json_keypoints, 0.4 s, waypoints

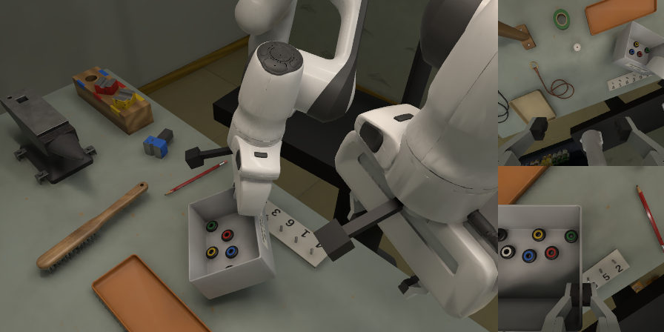R 528 -56 132, 17 -16 -97, -69 -73 0, 3. L 632 253 334, 7 -16 -98, -40 -91 12, 80. Camera 939 324 729, -55 -47 -69, -65 76 0
{"right": {"points": [507.7, -36.3, 248.6, 535.9, -47.6, 131.9, 520.2, -64.2, 132.0]}, "left": {"points": [623.4, 272.5, 452.2, 611.8, 207.3, 340.3, 651.4, 298.2, 327.8]}}

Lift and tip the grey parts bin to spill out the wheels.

{"right": {"points": [524.5, -26.3, 267.0, 532.5, -17.3, 147.2, 513.7, -24.1, 147.1]}, "left": {"points": [623.5, 272.3, 452.2, 611.9, 207.0, 340.3, 651.5, 298.0, 327.8]}}
